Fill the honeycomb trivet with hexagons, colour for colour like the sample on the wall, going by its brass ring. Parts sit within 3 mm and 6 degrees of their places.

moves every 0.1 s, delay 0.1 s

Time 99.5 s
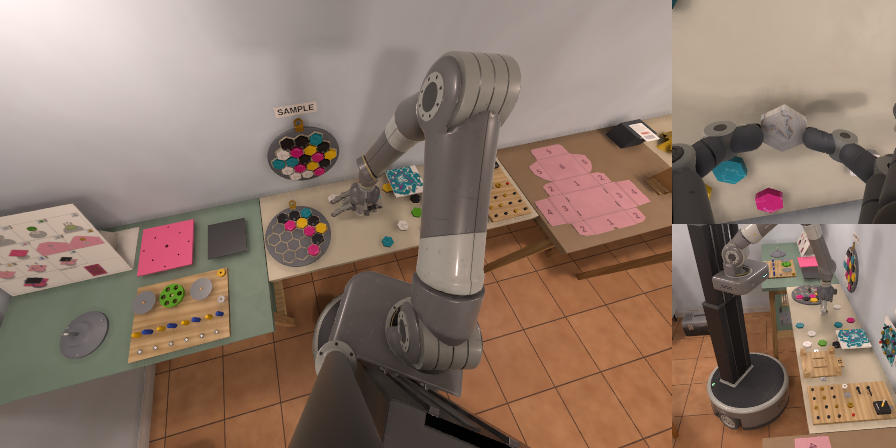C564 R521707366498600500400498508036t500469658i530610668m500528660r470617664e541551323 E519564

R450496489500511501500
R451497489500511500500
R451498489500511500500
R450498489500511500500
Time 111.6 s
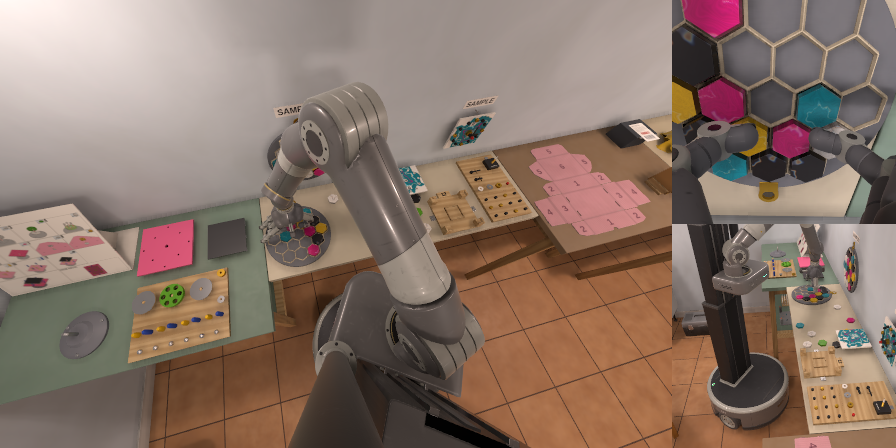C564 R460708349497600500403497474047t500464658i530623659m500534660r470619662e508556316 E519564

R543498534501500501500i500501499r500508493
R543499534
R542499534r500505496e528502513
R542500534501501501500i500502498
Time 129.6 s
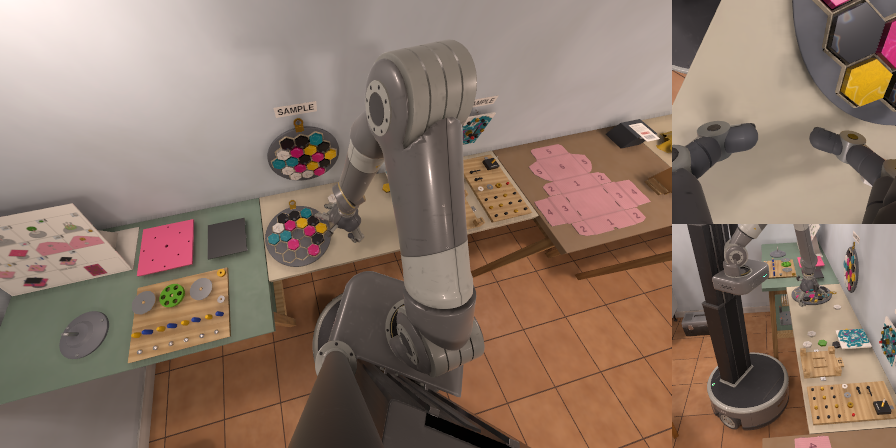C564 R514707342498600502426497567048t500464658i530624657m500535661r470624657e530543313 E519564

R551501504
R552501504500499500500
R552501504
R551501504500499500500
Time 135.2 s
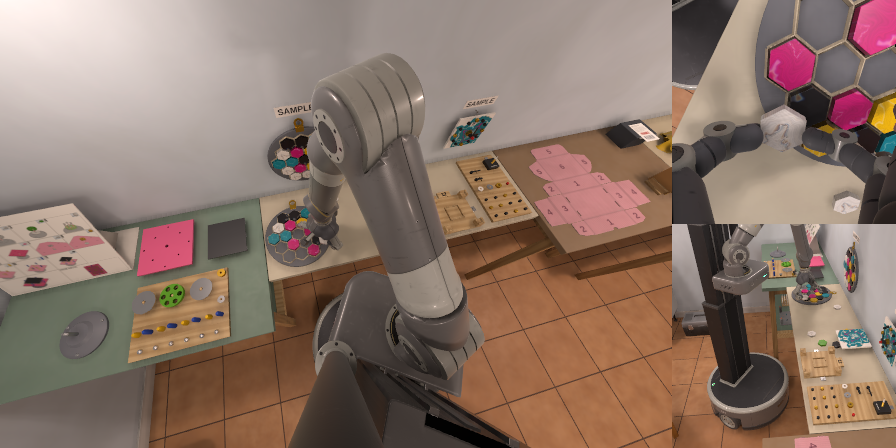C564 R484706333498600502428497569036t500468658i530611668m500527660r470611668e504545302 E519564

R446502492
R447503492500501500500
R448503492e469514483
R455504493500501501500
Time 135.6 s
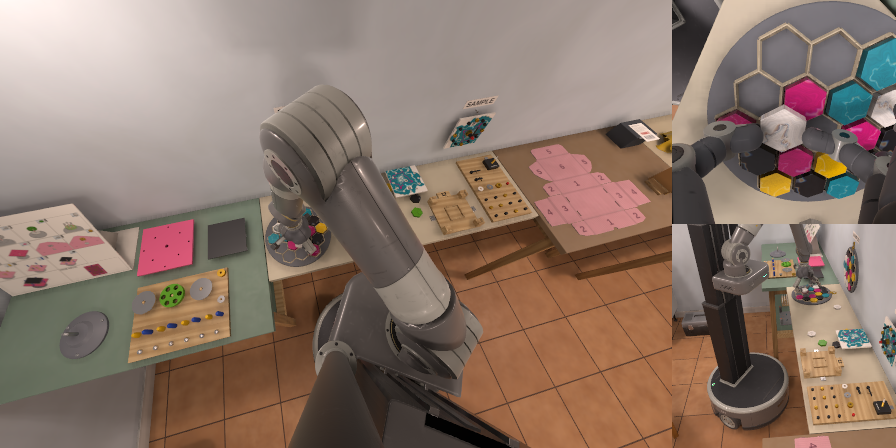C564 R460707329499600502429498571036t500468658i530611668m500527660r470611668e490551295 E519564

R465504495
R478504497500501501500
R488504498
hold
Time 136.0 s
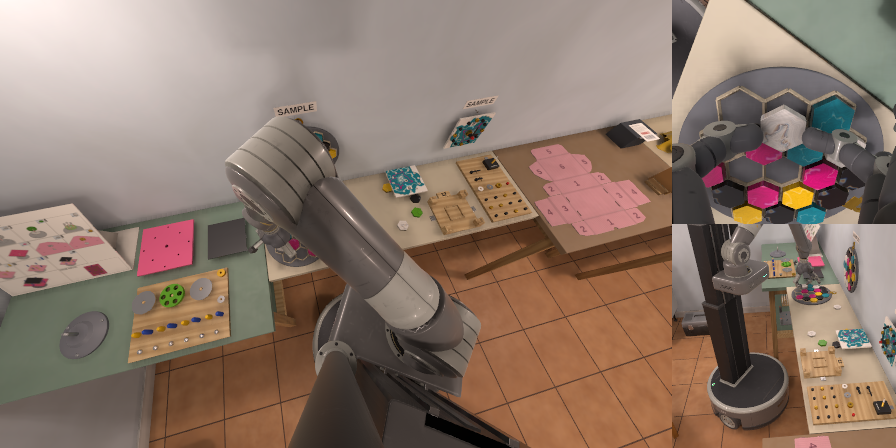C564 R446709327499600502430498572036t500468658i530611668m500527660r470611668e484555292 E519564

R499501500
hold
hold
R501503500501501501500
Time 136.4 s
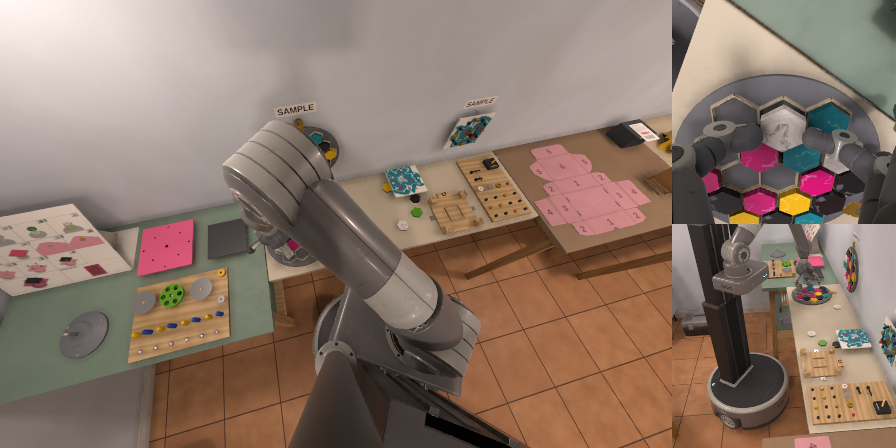C564 R445710327498600502430497572036t500468658i530611668m500527660r470611668e484555292 E519564

R502507500502501502500
R501507499502500501500
R501505499
hold
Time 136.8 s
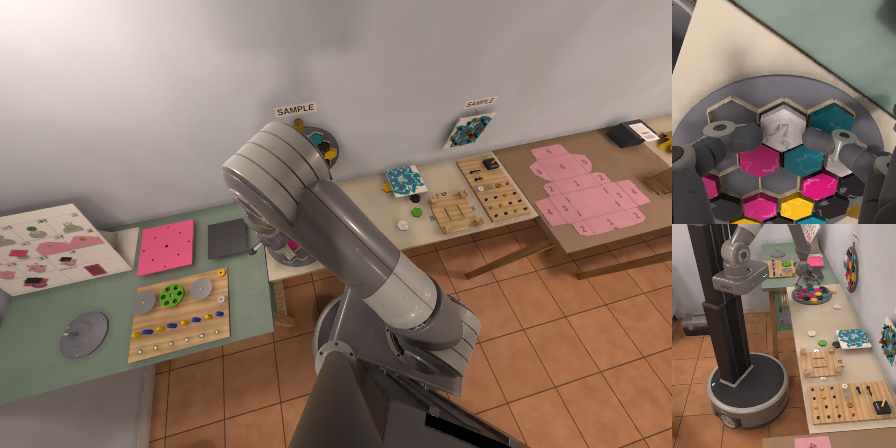C564 R445712327497600504431495572036t500468658i530611668m500527660r470611668e483556292 E519564

hold
hold
Rt500501499m500498499
R500498500t500501500m500499500
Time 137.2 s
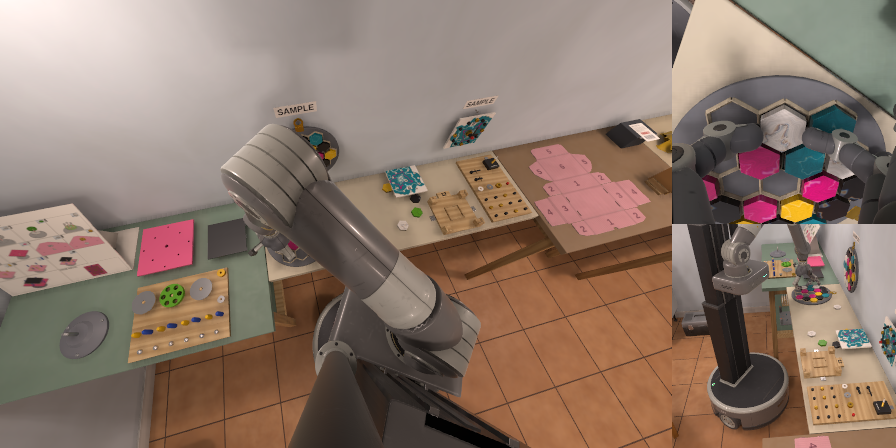C564 R446713327497600504431495572036t500468658i530611668m500527660r470611668e483557292 E519564

R500496500t500498500m500502500
R501493501t500497500m500503500
R507490503499501500500t500495500m500505500
R515488505498502500500i500507495m500506500r500507495
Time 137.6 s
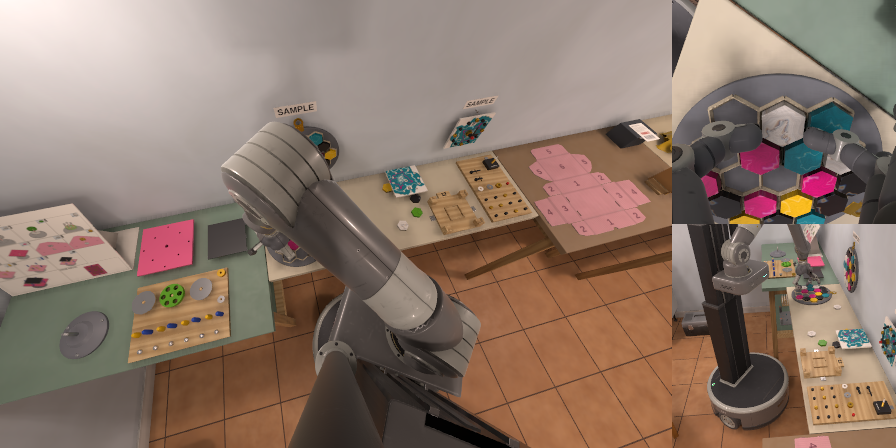C564 R447710328497600504431495572040t500466658i530611668m500530661r470611668e485554292 E519564

R526489509497502500500i500510493r500510493
R536490513497503499500i500511492r500511492
R544492516497503499500i500507494r500508494
R548493517497503500500i500504496r500504496
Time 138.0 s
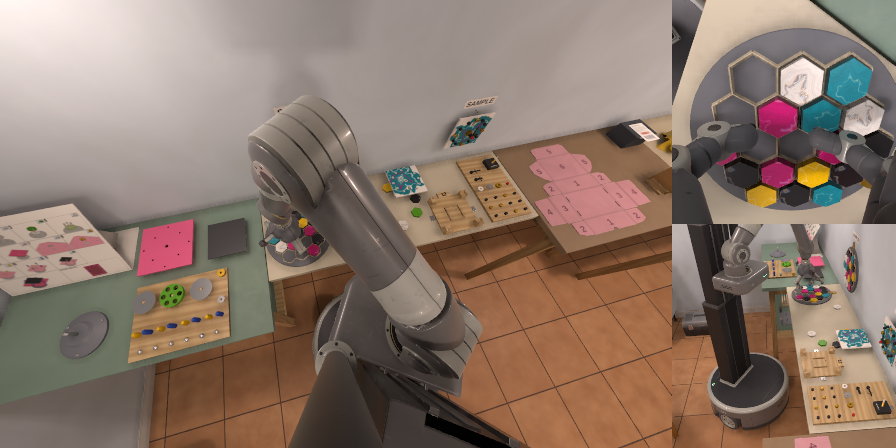C564 R462705333497600500434498575047t500464658i530622660m500534661r470622659e495549298 E519564

R550495517496503500500i500503497r500502498
R551496518496503499500i500503497r500502498
R550497518496503499500r500503497
R550497518497503499500r500505496
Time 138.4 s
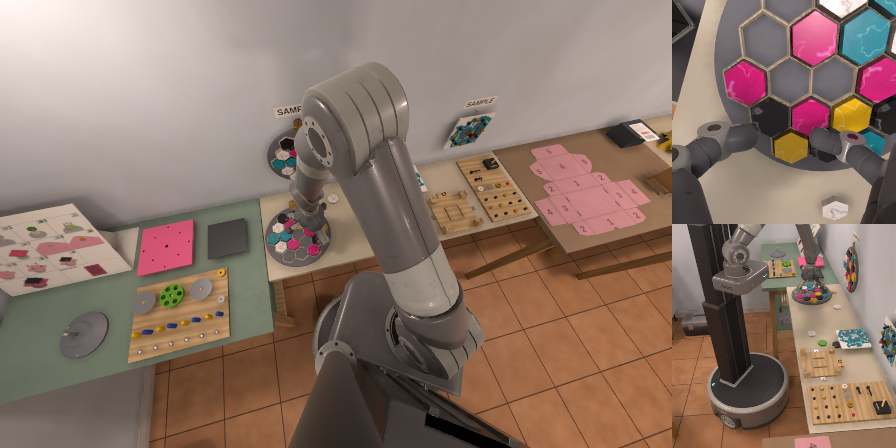C564 R484703341498600495437503578047t500464658i530620661m500534661r470621660e510546307 E519564

R551498518497503499500i500503497
R550499518497503499500
R550499518496503499500i500503497r500501499
R550499517496503499500i500503497e526502512
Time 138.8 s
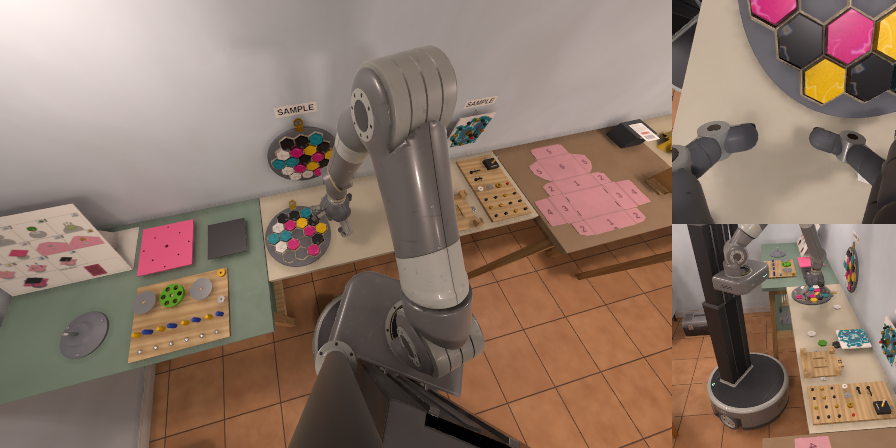C564 R506703349498599490441507580047t500464658i530618663m500534661r470625657e524546314 E519564

R550499517497503500500i500503497e525503511
R550500518497503500500i500503497e526505512
R550501518497503499500i500504496e526507512
R550501518497503499500e525508512
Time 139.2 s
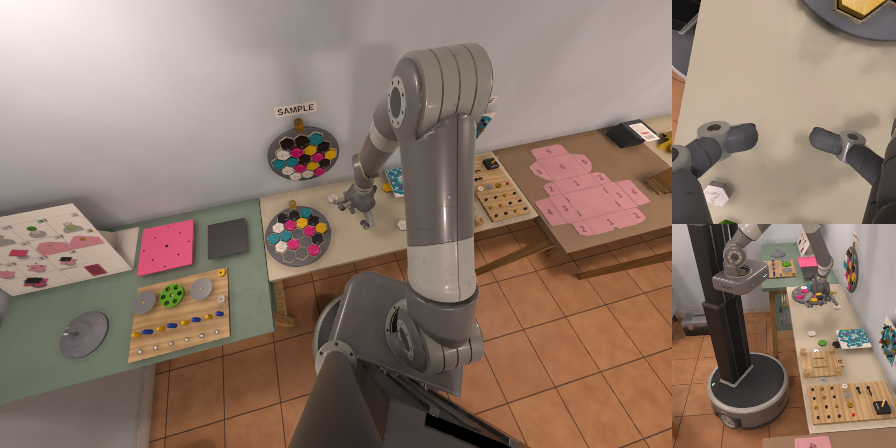C564 R528702356498599485445511582047t500464658i530616665m500534661r470625657e535548319 E519564

R550501518497503499500i500506495
R551502518497503499500
R550503518497503499500
R548504517497503499500i500505496
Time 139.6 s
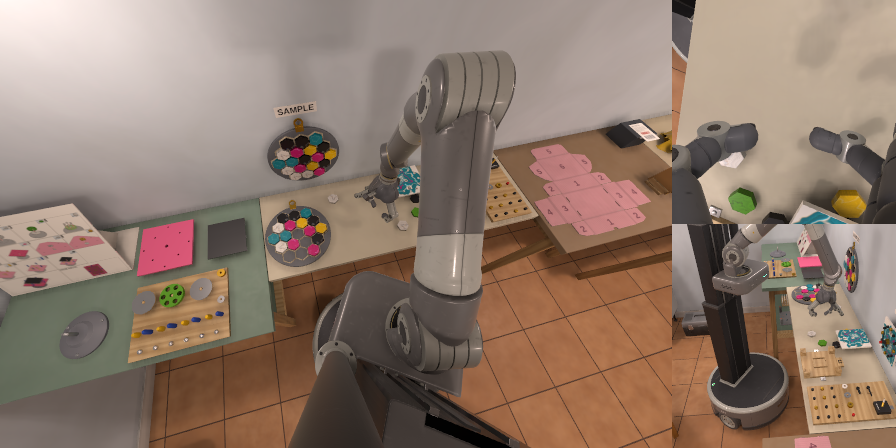C564 R551703364498598480448516584048t500464658i530618663m500534661r470625657e547553325 E519564

R541504514497503499500i500505496
R533505512497503499500i500505496
R521505508498502500500i500505496
R511505504499501500500
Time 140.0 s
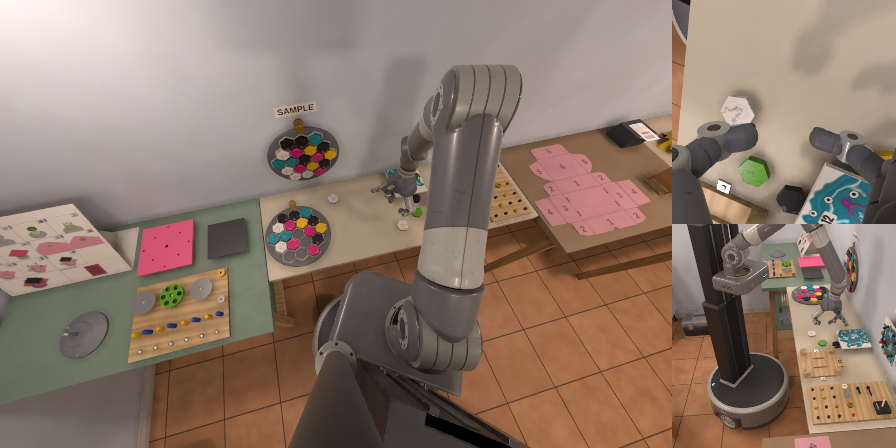C564 R565706369497597476452520585048t500464658i530623659m500534661r470625657e554559329 E519564

R505503501
hold
Ri500502498
hold
hold
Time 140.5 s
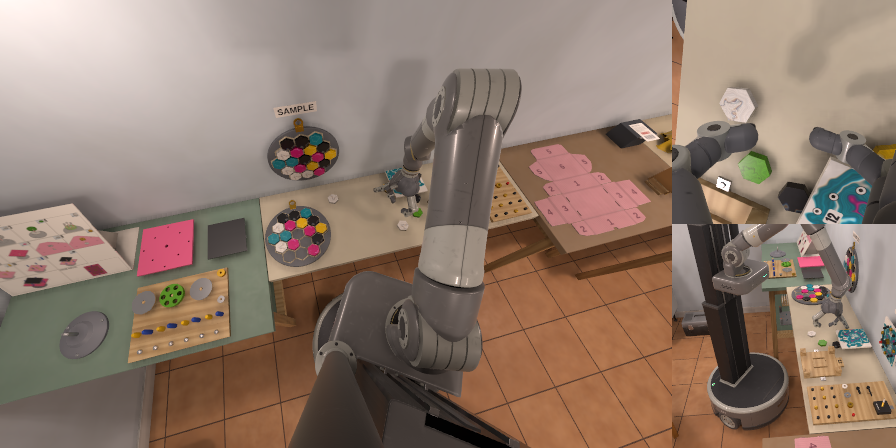C564 R567706370497597475452520586048t500464658i530623659m500534661r470625657e555560330 E519564

R499504500
R499508501500501499500i500503497
R499508501
R500504500
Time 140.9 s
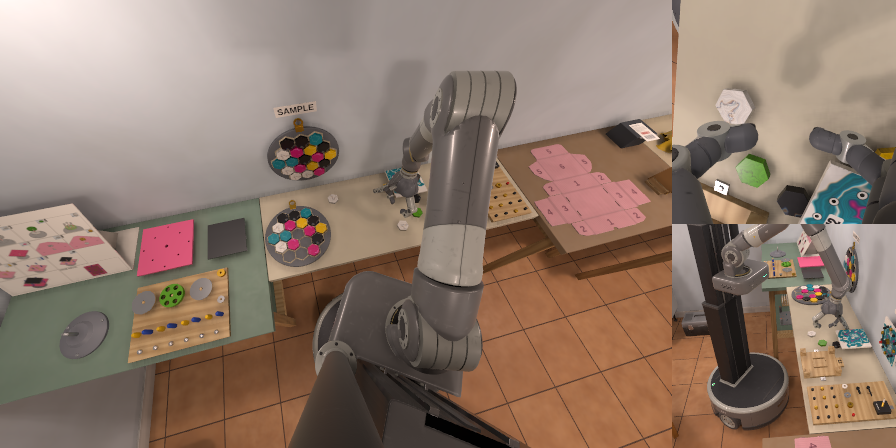C564 R566709370498597475453521586048t500464658i530623659m500534661r470625657e554562331 E519564

R498502498
R495501497
R492501495
R489501493
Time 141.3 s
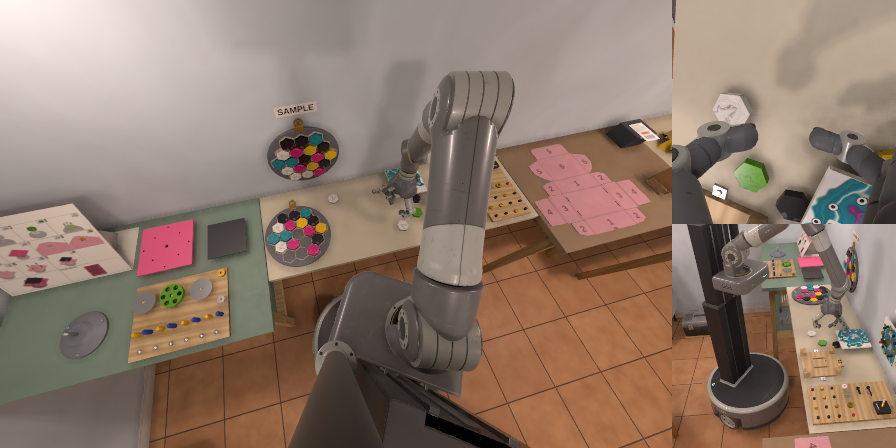C564 R564709369498597476454520586048t500464658i530622659m500534661r470626656e553561331 E519564

R486500492
R484500491499499500500r500498502
R484501490
R484501491
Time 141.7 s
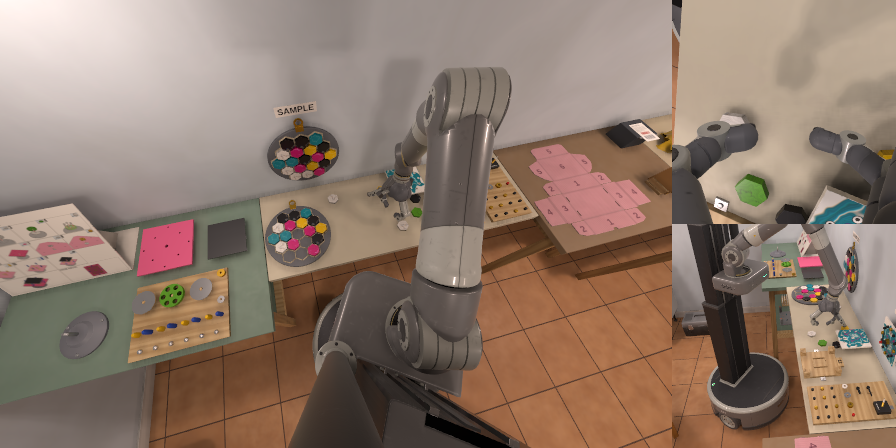C564 R558709365498597476453520586048t500464658i530622659m500534661r470626656e550559329 E519564

R484500491r500497502
R484500491
R488501493
R493501496
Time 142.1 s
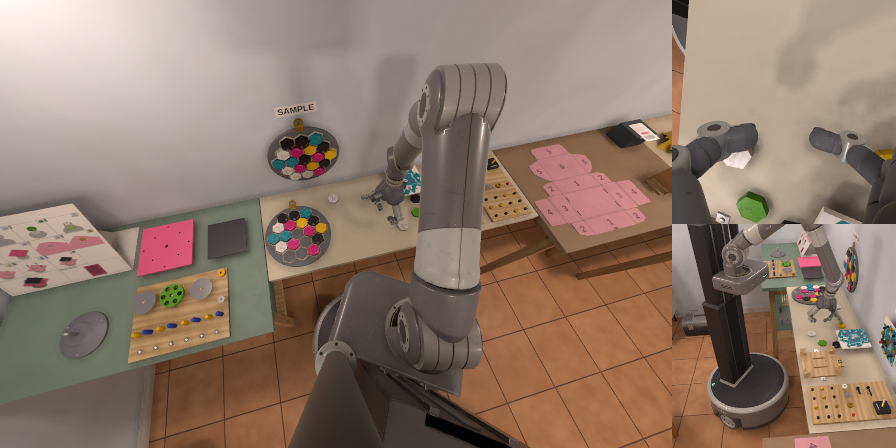C564 R551709362498597476453520586048t500464658i530622659m500534661r470625656e547557328 E519564

R497501498
Rr500499501
R500500499
hold
hold
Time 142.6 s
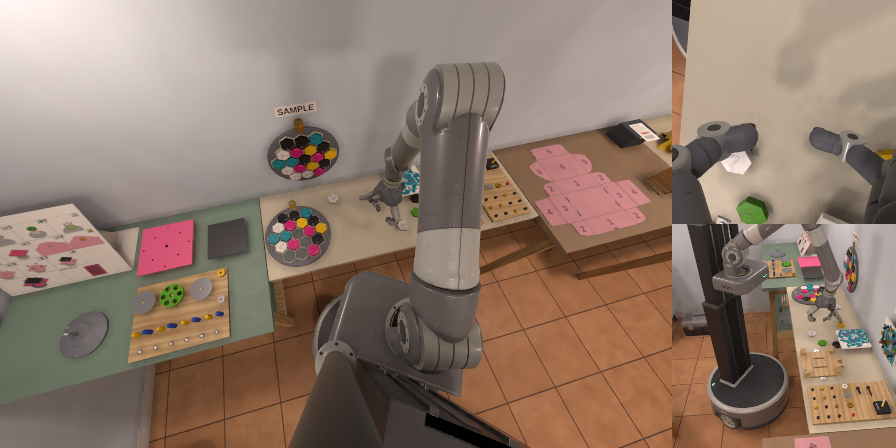C564 R550709361498597476453520586048t500464658i530622659m500534661r470625656e546557328 E519564

R500498500r500498502
R500494500
R500490502501496500500r500498502
R499487506502491501500r500501500
R497489514504487502500
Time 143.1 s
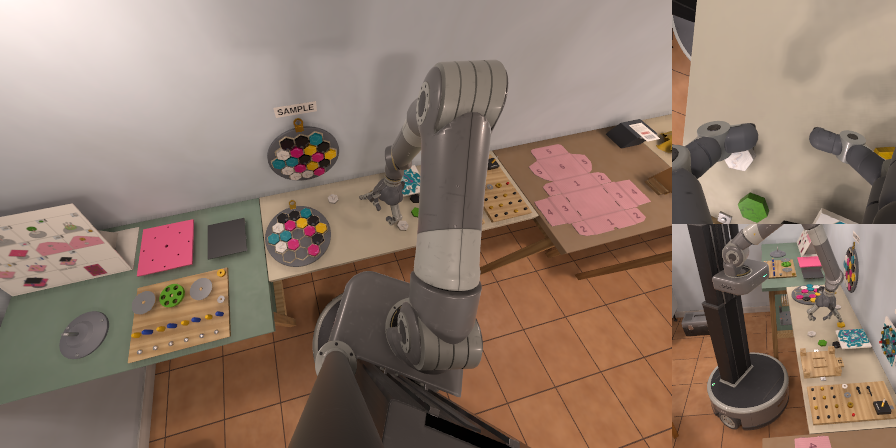C564 R550706362499597477449519584048t500464658i530622659m500534661r470623658e546554326 E519564

R496492523505485502500
R495496529505484502500
R494499533505484502500
R494503534506484502500
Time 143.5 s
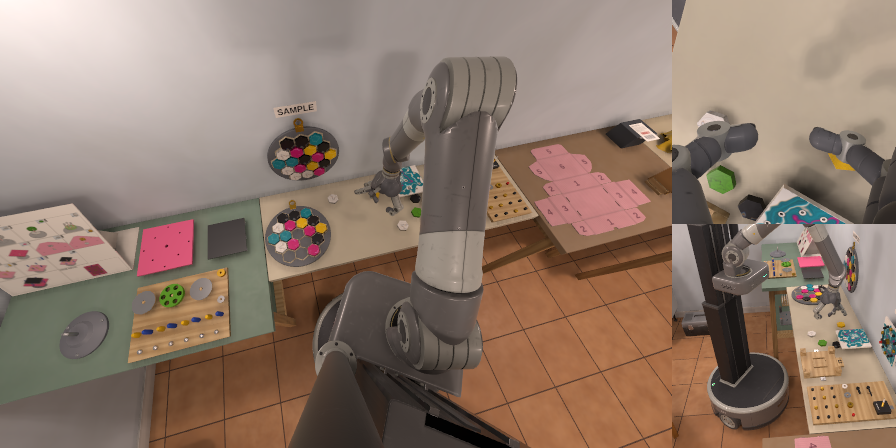C564 R548703372500599483430512571048t500464658i530622659m500534661r470625657e548555327 E519564

R494506533506484502500
R494511532506484502500
R495515529506484502500
R496517522506484503500
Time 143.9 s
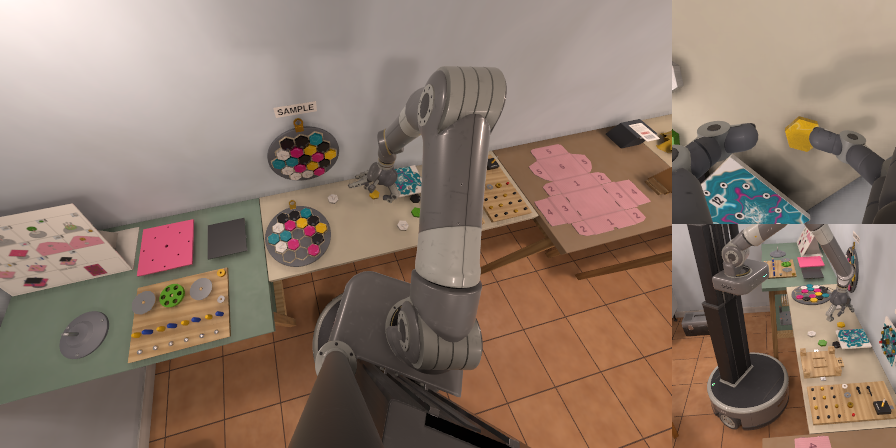C564 R546707387500600492415505552048t500464658i530622659m500534661r470625657e549562332 E519564

R498517513506484503500
R499513505505488502500
R500508501504492501500
R500504501
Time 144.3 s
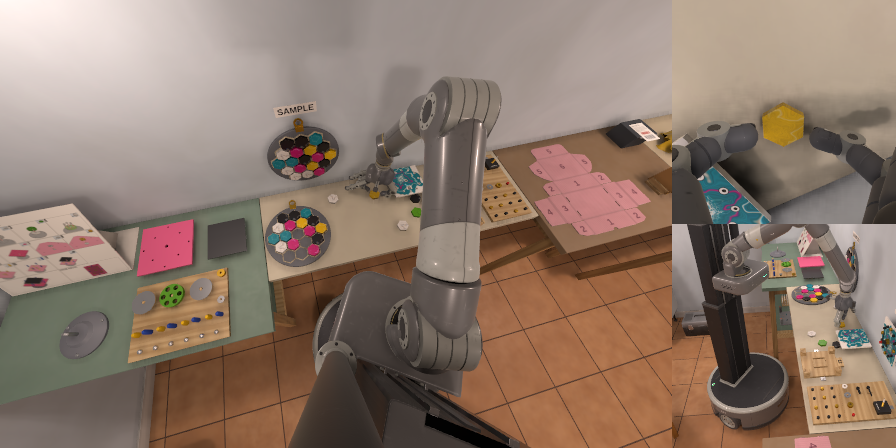C564 R545714392498600498406499533048t500464658i530622659m500534661r470625657e553566334 E519564

R500501500501499500500
hold
hold
R501504499500499500500t500504500i500502498m500496500
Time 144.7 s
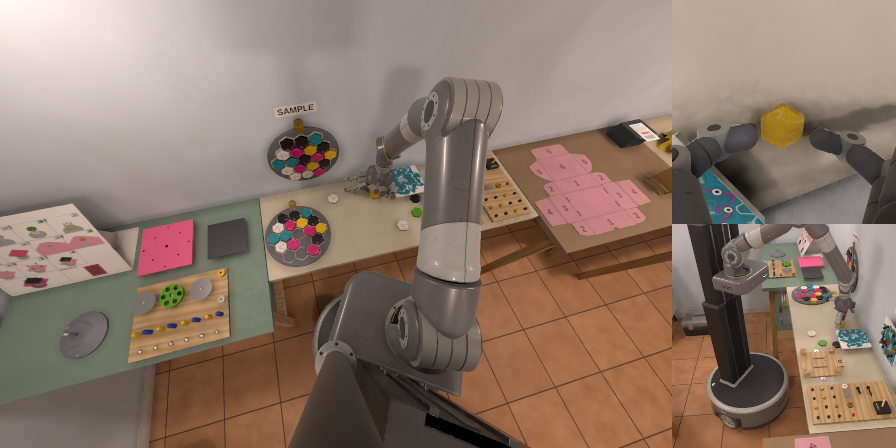C564 R545714393498600500405498531048t500464658i530622659m500534661r470625657e553566334 E519564

R501507500501498501500
R501505500
Rt500505500m500494500
Rt500506500
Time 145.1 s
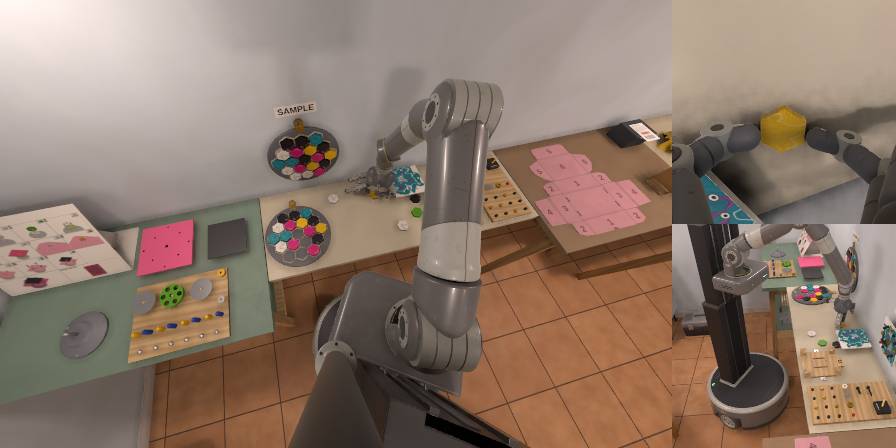C564 R545716392497600501404497529041t500467658i530621660m500531661r470625657e554567334 E519564

Rm500494500
R500500500t500500499m500499499
Rt500500499i500501499m500496498r500497502
R500500500i500499501r500495504e495500500
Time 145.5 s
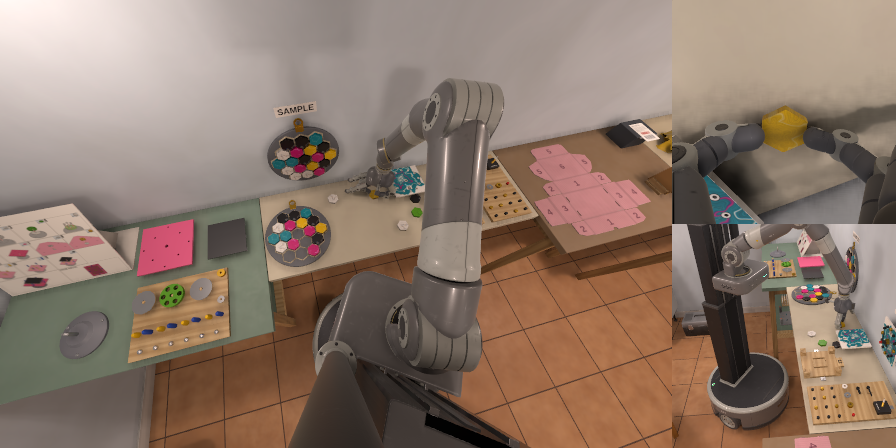C564 R545716392497600501404497529036t500469658i530621660m500528661r470624658e554567334 E519564

R500499500t500502499i500498502m500496498r500493506e495499500
R500497500i500498502m500496499r500493506e498498499
R499495500i500498502r500492506e499497498
R498491498500498500500e500493496
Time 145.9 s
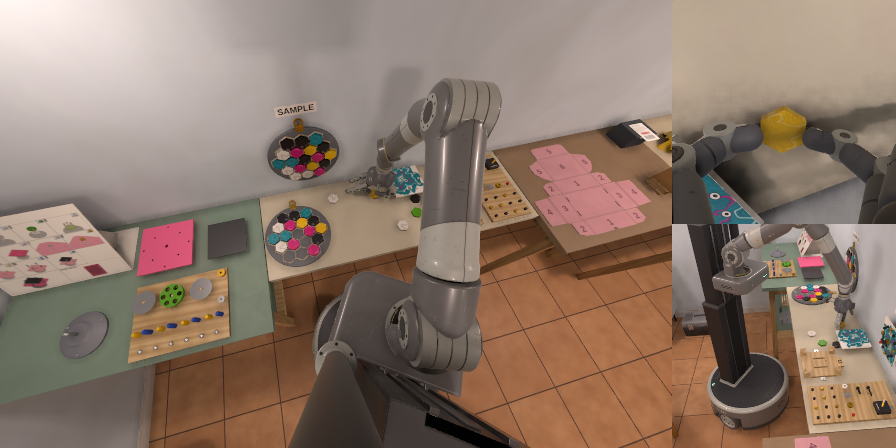C564 R545715392497600501404497529036t500469658i530618663m500527660r470616664e553566334 E519564

R494487496500496500500e500489494
R486486489500495500500i500499500r500497502
R477488482500494501500
R469489475500493501500i500498501
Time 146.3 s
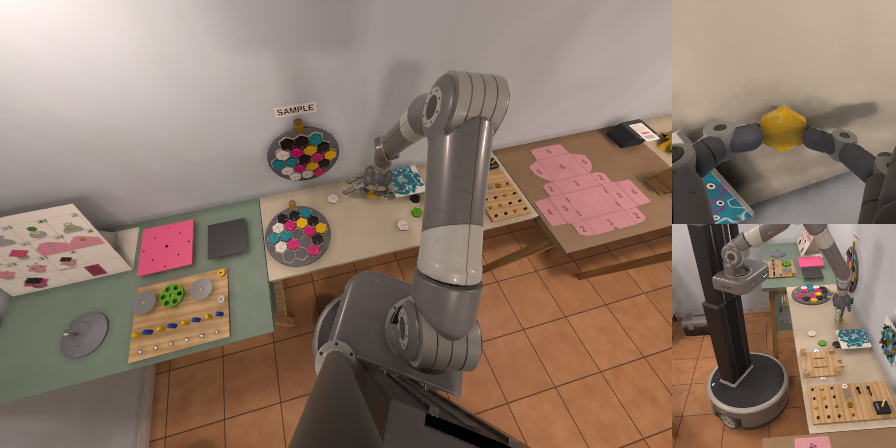C564 R539710388496600501402496522036t500469658i530616664m500527661r470611667e551560330 E519564

R464490471500493500500i500494504
R461493469500493500500
R460495468499493501500
R461496468499493501500
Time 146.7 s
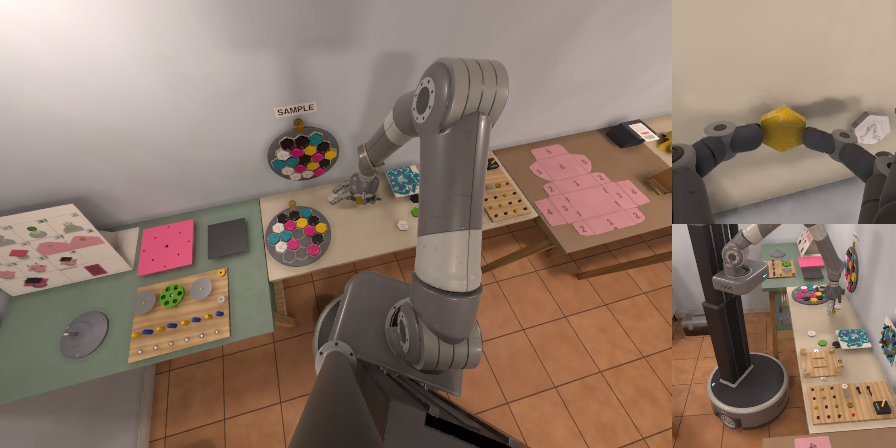C564 R522706374496600500401496511036t500469658i530611667m500527661r470611668e543553325 E519564

R461496469500493501500
R460498468499493501500
R460498469499493501500
R461499469500493501500
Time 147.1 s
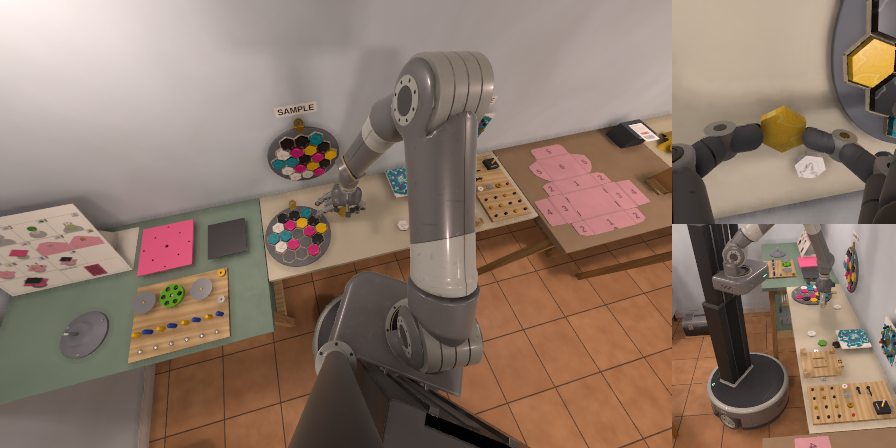C564 R504705360494600499400494500036t500469658i530610668m500527661r470611668e533549320 E519564

R461500468500493501500
R460500468500493501500
R460501469499493501500
R461502469499493501500
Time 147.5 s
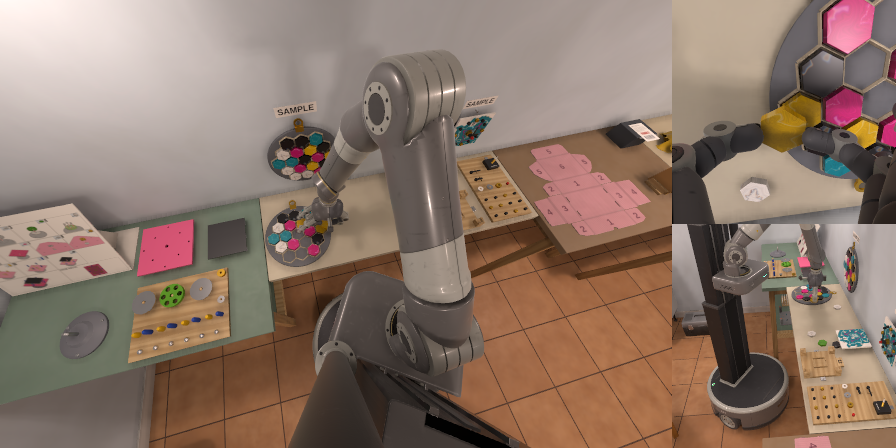C564 R487705346493600499401493489036t500469658i530610668m500527661r470611668e522548315 E519564

R462503469500493501500
R467504473500493501500
R475505480500493501500
R484506488500495501500
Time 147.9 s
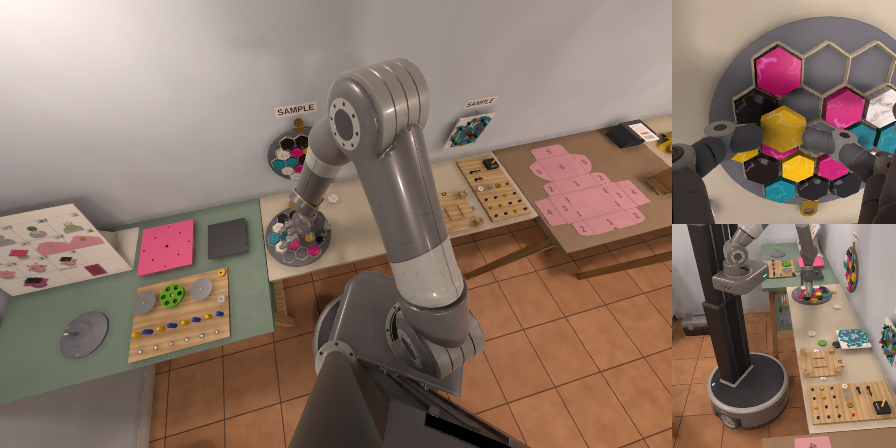C564 R472707335493600498403492479036t500469658i530610668m500527661r470611668e512549312 E519564

R492505493500497501500
R497502497
hold
R500500500
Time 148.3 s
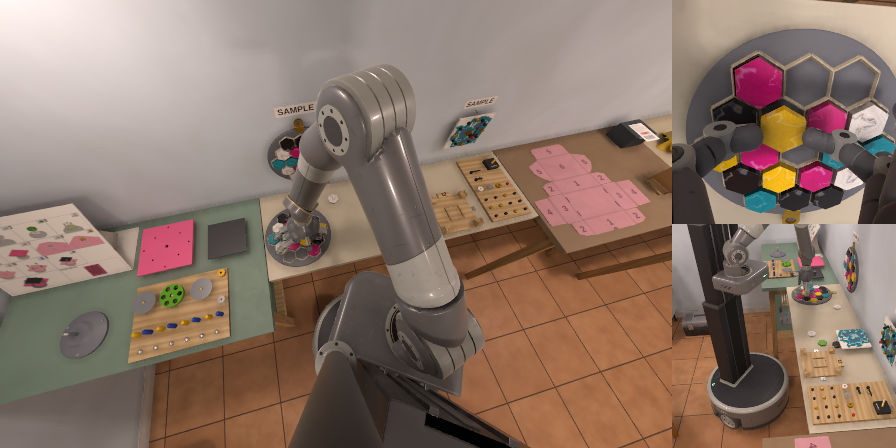C564 R470708333492600498403492476036t500469658i530610668m500527661r470611668e510550311 E519564

hold
R500501500
R500505500500499500500
R501508500500499499500
R501508500
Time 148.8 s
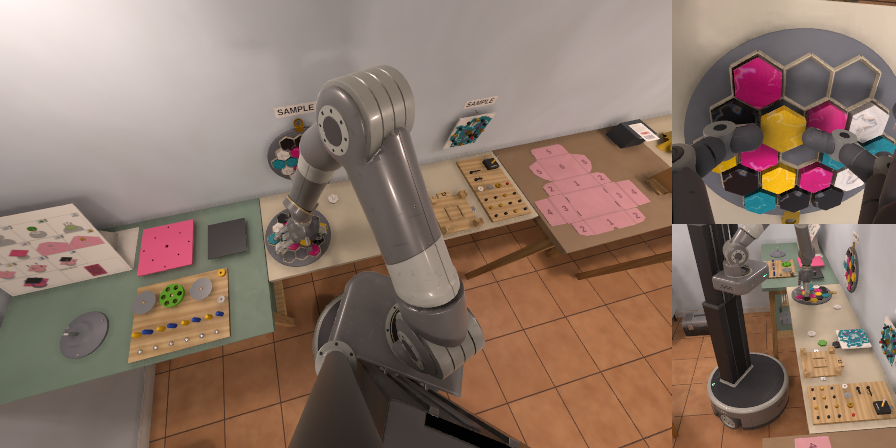C564 R470710333492600498403492475036t500469658i530610668m500527661r470611668e509551312 E519564

R500505500
hold
hold
Rt500502499m500497499
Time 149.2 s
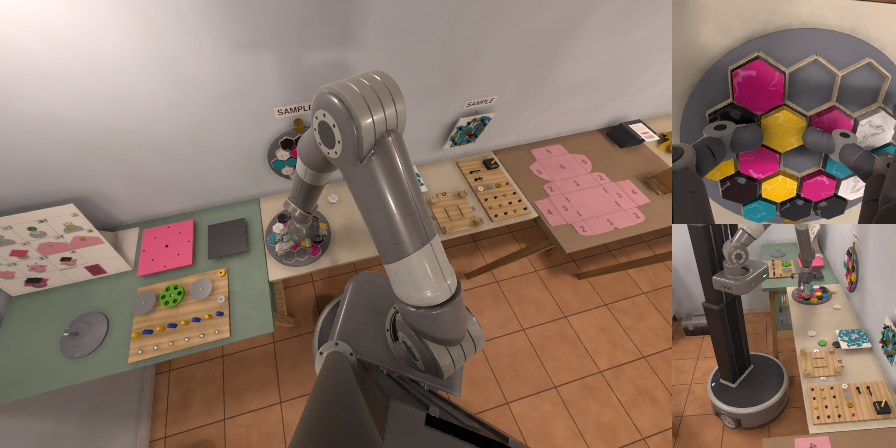C564 R470712333493600498403493475036t500469658i530610668m500527661r470611668e508552313 E519564

R500499500t500501500m500499500
R500497500t500499500m500501500
R500495501t500497500m500502500
R503492505501496501500t500496500m500504500e506494497
R506490510502491502500t500495500i500506496m500506500r500506496
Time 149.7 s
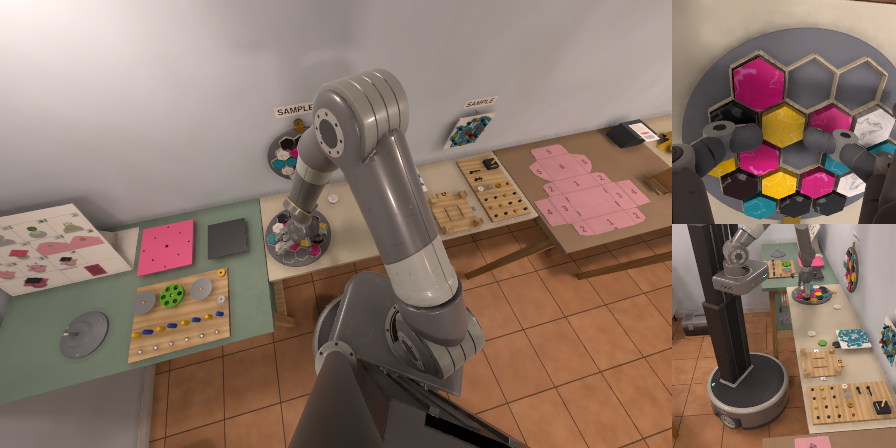C564 R470710334492600498404492473039t500467658i530610668m500529661r470611668e509551312 E519564

R510491518502486503500i500510493r500510493
R514494525503483503500t500498500i500511492m500503499r500511492
R517496532503483504500i500508493r500508493
R518497535503483504500i500505495
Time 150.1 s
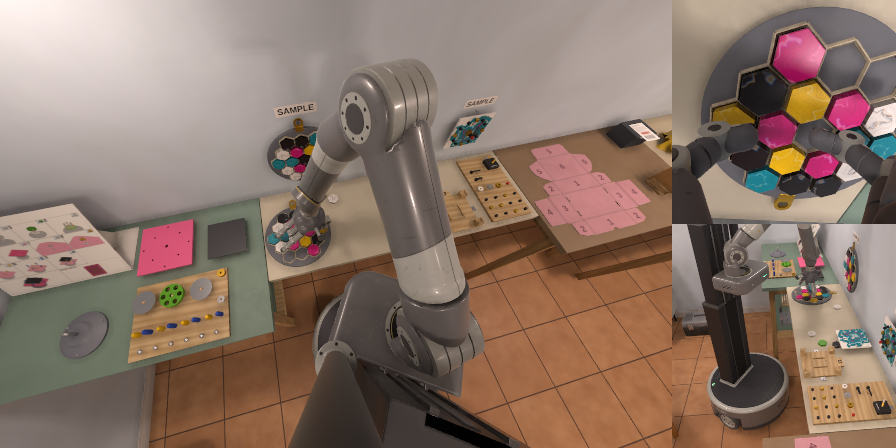C564 R476707344488599500414489450047t500464658i530621660m500534660r470622660e521550317 E519564

R519498536503483504500r500503497
R519500536503482504500i500503498r500503497
R519501536504482504500r500503497
R519502536504483503500r500503497
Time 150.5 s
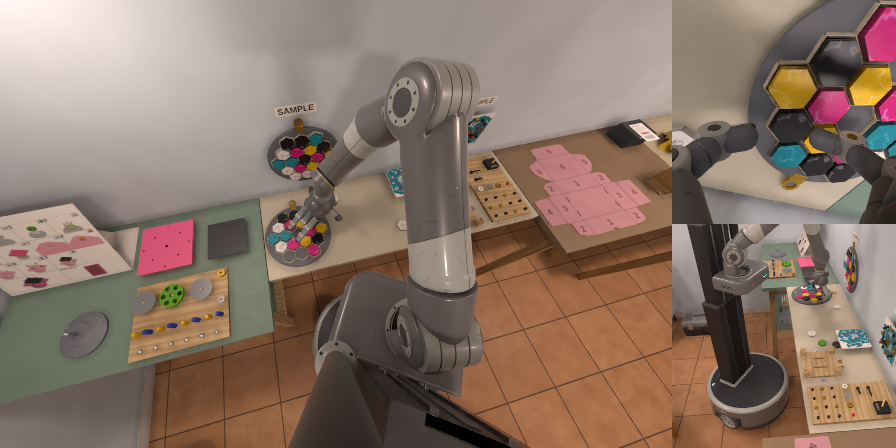C564 R484706360482598501432488428047t500464658i530625656m500534660r470619662e539555326 E519564

R519503536503483503500r500503497
R519504536503483504500r500506494
R519506536504483504500
R518508534504482504500
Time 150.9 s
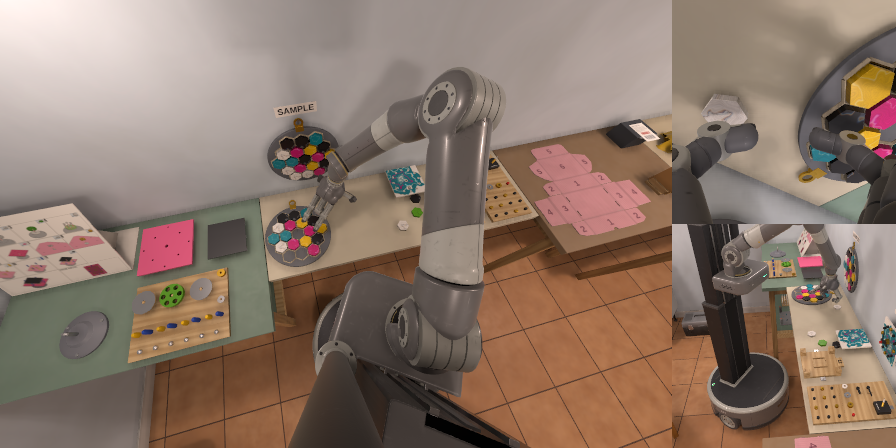C564 R492708376477597500454489412047t500464658i530625657m500534660r470618662e555565333 E519564

R515510528503482504500
R512511521503484504500
R507510512503487503500
R502508505503491502500
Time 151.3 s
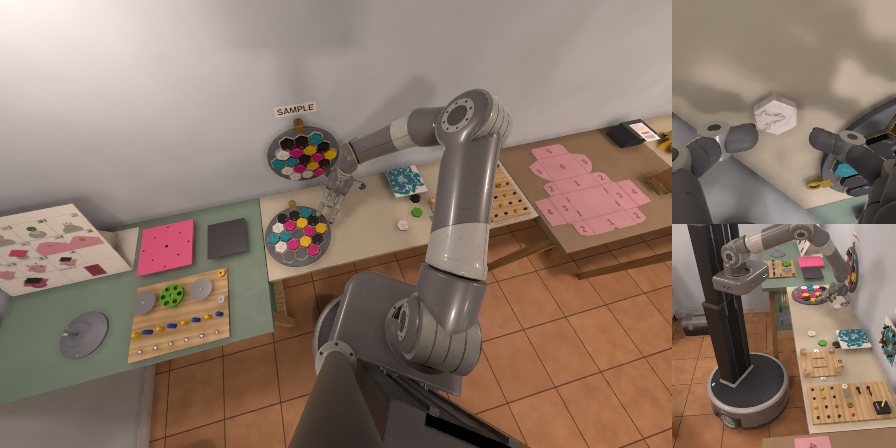C564 R497713386472596498478491403047t500464658i530625657m500534660r470619662e566577337 E519564

R500504502502496501500
hold
hold
hold
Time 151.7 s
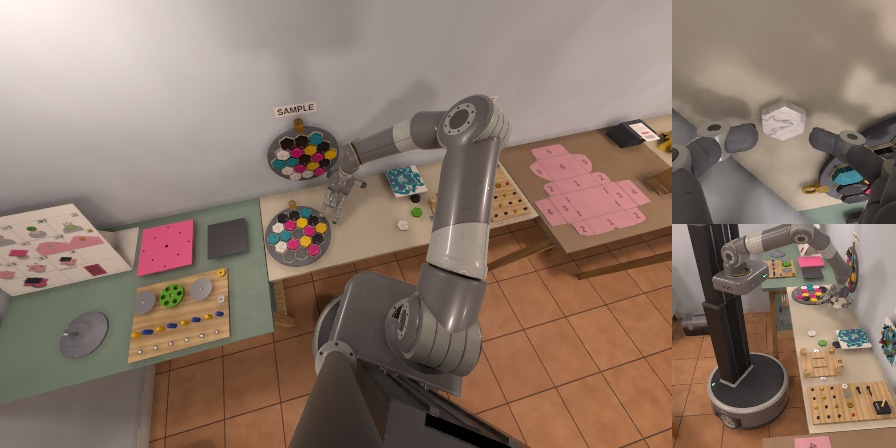C564 R497714386471596498481492402047t500464658i530625657m500534660r470619662e567578338 E519564

R500505499500499499500t500503500m500496500
R500510498t500504500m500495500
Rm500495500
R500502500499500500500t500506500m500495500
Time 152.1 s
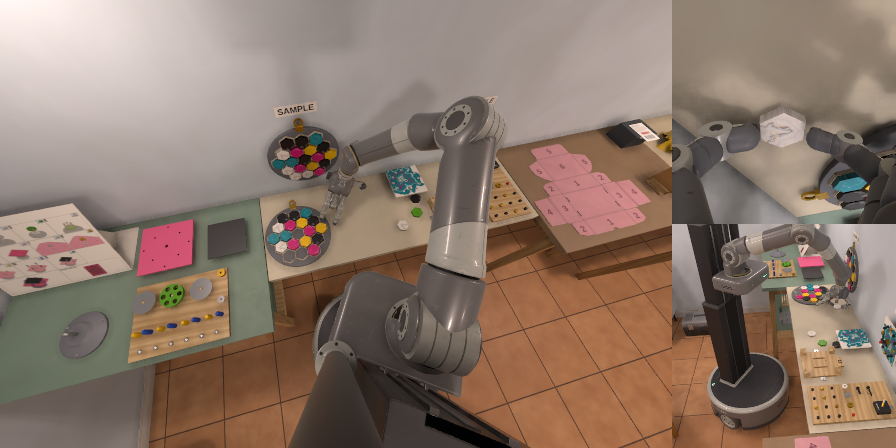C564 R497716386472596498482493402040t500467658i530625657m500530660r470619662e567580339 E519564

Rt500506500m500495500
Rm500495500
Rt500500499i500499501m500498499r500505496
Rt500500499i500496503m500497498r500502498
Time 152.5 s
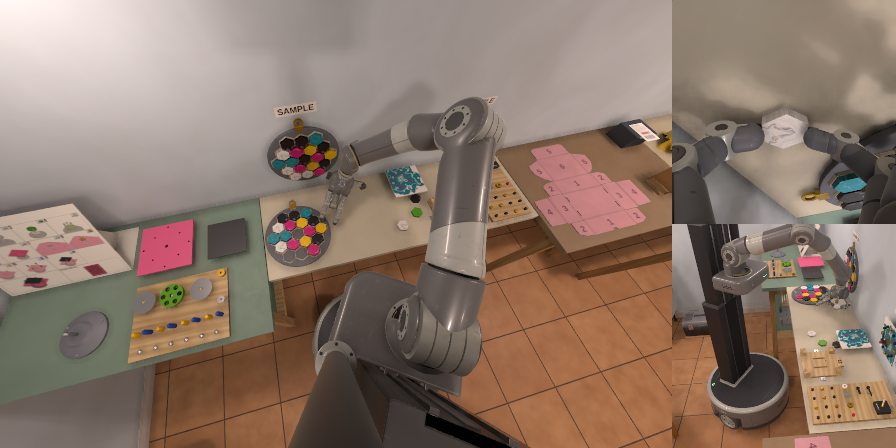C564 R497716386472596497482492402036t500469659i530625657m500529661r470619662e567580339 E519564

R500500499i500495505r500500499
R500499499i500495504m500497499r500498502
R500497500t500502499i500493505m500496499
R500495500
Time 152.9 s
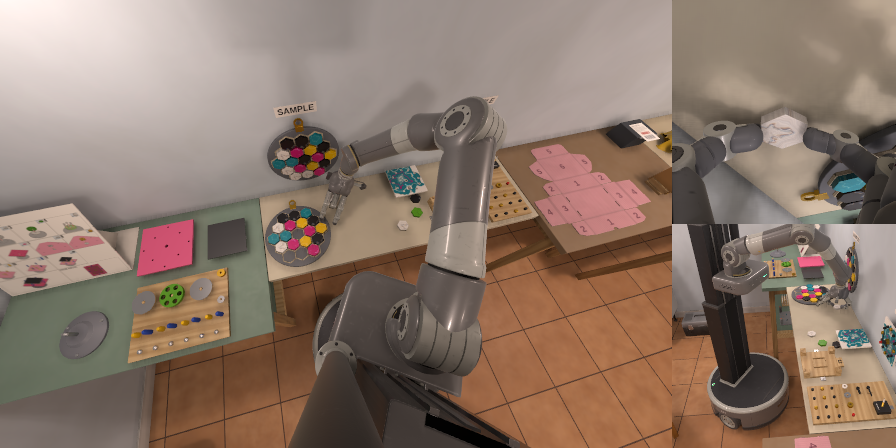C564 R497716386472596497482492402036t500468658i530618662m500528660r470616665e567580339 E519564

R499491498i500493505r500501499
R498486495501501500500i500495504
R493483486
R488483475501502500500e489473489
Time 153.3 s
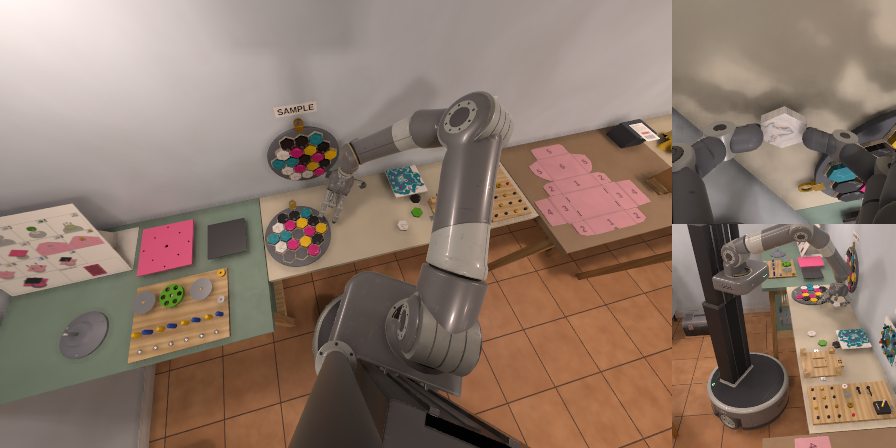C564 R496710383472596498481493402036t500469658i530612667m500528660r470614666e566574336 E519564

R483485465
R480488457500501500500
R479492454500501500500
R478494454500502499500
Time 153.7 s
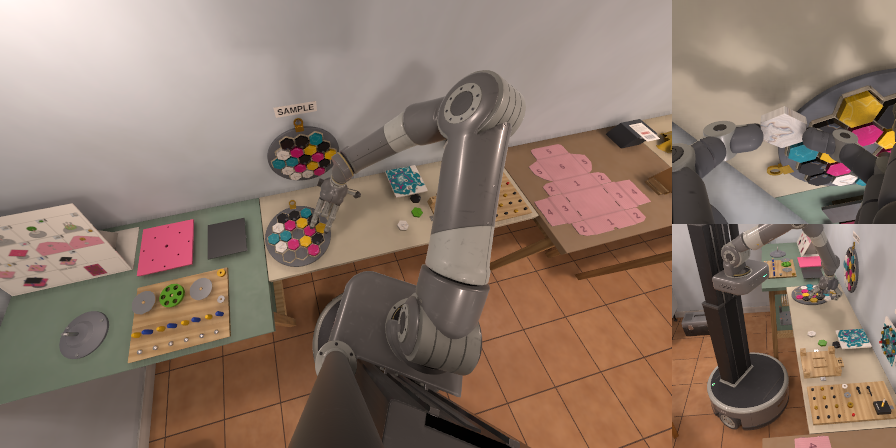C564 R488705365472596500479494402036t500469658i530611668m500528660r470613667e558561331 E519564

R478496454
R478497454501501500500
R478499454501501500500
R478501454500501500500
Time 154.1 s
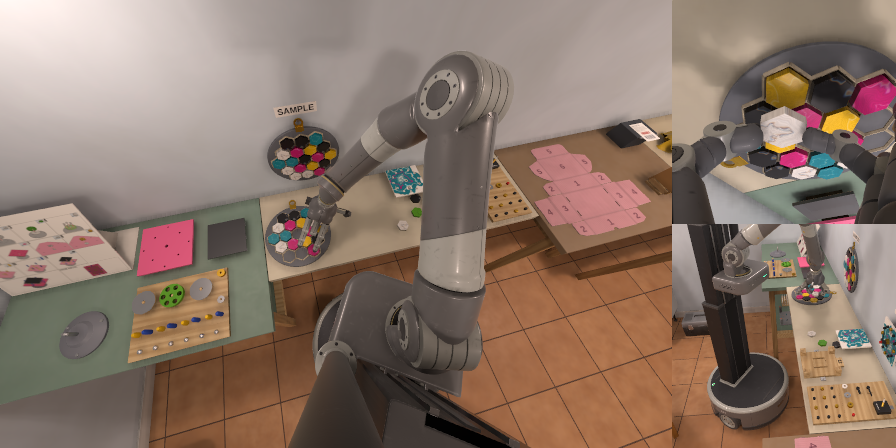C564 R478704345472596502476495403036t500469658i530611668m500528660r470613667e541551323 E519564

R480503457500501500500
R482503460501501500500
R483505464501501499500
R485507469500501499500
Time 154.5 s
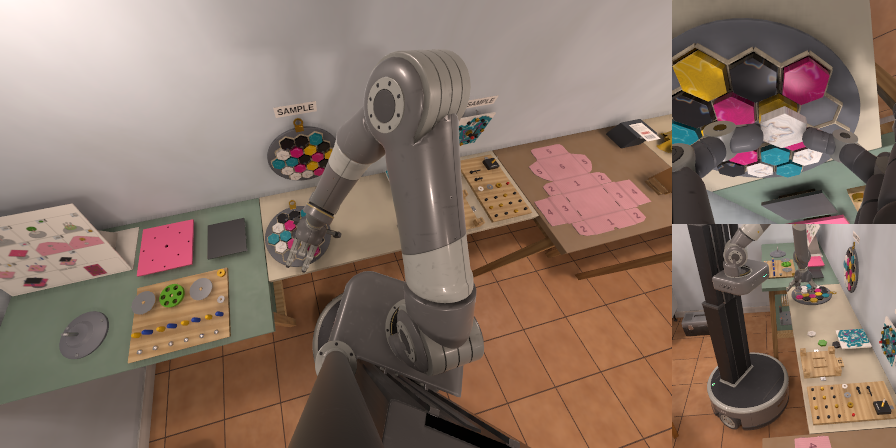C564 R470706327473596504474496403036t500469658i530611668m500528660r470613667e520546313 E519564

R490508478500501500500
R495508488501501500500
R498505495
hold
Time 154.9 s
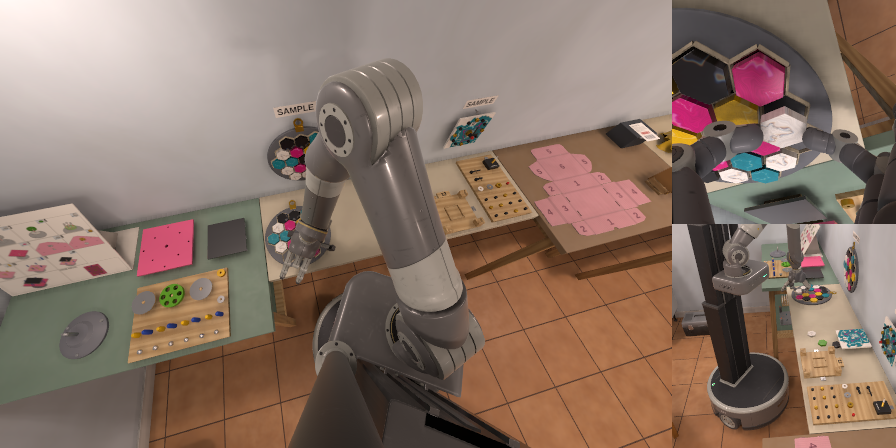C564 R467709321473596505473497404036t500469658i530611668m500528660r470613667e510547308 E519564

hold
hold
R500501499
R500504499
